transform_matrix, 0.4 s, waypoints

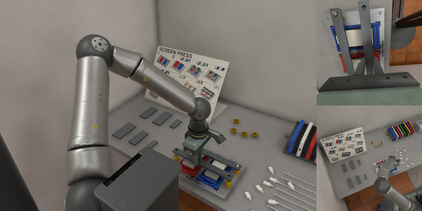R 17 -424 69, 0 0 -100, 0 100 0, 23. Camera -318 177 757, 54 -64 -55, -79 -62 -5
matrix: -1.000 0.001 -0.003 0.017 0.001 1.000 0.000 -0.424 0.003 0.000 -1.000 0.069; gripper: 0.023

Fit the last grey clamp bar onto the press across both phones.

matrix: -1.000 0.001 -0.004 0.017 0.001 1.000 -0.001 -0.424 0.004 -0.001 -1.000 0.059; gripper: 0.015
